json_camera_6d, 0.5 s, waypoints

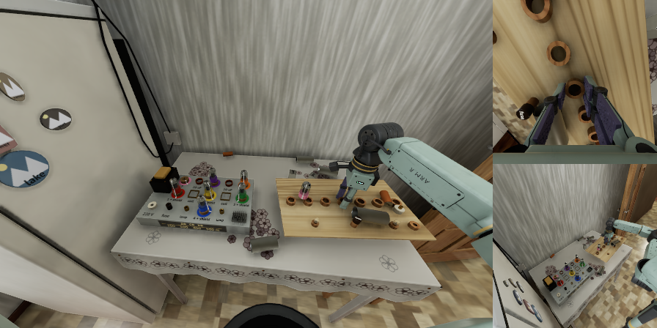R 339 125 568, 0 79 61, 41 -56 72, 30. Base. Head 20 38. Camera 564, 0 -79 -62
{"arm": {"position": [0.339, 0.125, 0.568], "rotation": [-0.914, -0.248, 0.322, 0.406, -0.561, 0.721], "gripper": 0.030}, "base": [0.000, 0.000, 0.000], "head": [0.350, 0.663]}

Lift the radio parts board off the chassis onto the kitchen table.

{"arm": {"position": [0.339, 0.163, 0.598], "rotation": [-0.914, -0.248, 0.322, 0.407, -0.561, 0.721], "gripper": 0.019}, "base": [0.000, 0.000, 0.000], "head": [0.351, 0.663]}
